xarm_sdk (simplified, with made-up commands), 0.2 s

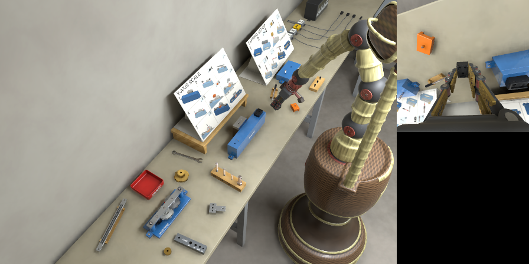R 451 -138 73, 38 -11 -92, 27 96 0, 29. Base. Camera 28 1258 1472, 38 -54 -75, -86 -51 -7
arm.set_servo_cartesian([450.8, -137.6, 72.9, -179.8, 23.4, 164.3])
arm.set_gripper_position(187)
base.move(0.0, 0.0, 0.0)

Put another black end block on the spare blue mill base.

arm.set_servo_cartesian([451.6, -136.4, 79.1, -179.5, 23.2, 165.2])
arm.set_gripper_position(116)
